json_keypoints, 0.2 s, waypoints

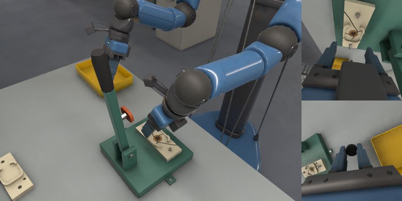R 598 -200 134, 44 1 -90, -35 -92 -19, 27. L 617 50 99, -5 -45 -89, 99 -11 0, 73. Base. Camera 951 354 590, -53 -53 -66, -71 71 1
{"right": {"points": [544.9, -202.1, 241.3, 606.1, -178.6, 138.1, 589.7, -222.1, 129.3]}, "left": {"points": [623.4, 104.6, 205.4, 663.4, 44.8, 98.7, 571.0, 55.3, 98.6]}, "base": [0.0, 0.0, 0.000]}

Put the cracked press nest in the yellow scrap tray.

{"right": {"points": [545.0, -201.5, 242.3, 605.1, -179.5, 138.4, 589.9, -219.9, 130.4]}, "left": {"points": [623.1, 104.5, 180.4, 663.4, 44.7, 73.9, 571.1, 55.4, 73.4]}}
